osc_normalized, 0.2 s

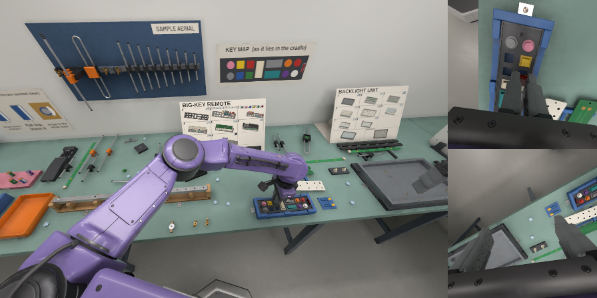R 460 -450 1164, 0 0 -100, 0 100 0, 94. L 490 -108 910, 0 0 -100, 94 34 0, 11. Base. Head 14 46. Camera 128 19 1523, 68 17 -72, 25 -97 0

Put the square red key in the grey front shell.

[0.000, 0.000, 0.000, 0.000, 0.000, 0.000, -1.00, 0.000, -0.001, -0.042, 0.000, 0.000, 0.000, 0.83, 0.000, 0.000, 0.000, 0.000, 0.000]
